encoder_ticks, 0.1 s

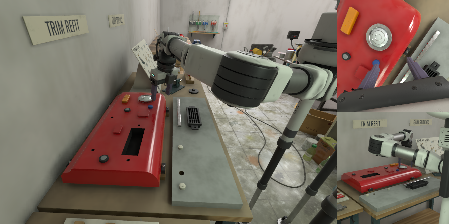R joints -41 99 86 110 85 81 -28, 722 -148 968, 15 -13 -98, -67 -74 0, 72. Torso joints 634. Base. Camera 643 512 1275, 6 -86 -51, -100 -8 3
1580,3175,3021,3303,3019,2968,1734,72,634,0,0,2048

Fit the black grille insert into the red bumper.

1565,3175,3012,3340,2989,2989,1810,72,634,0,0,2048
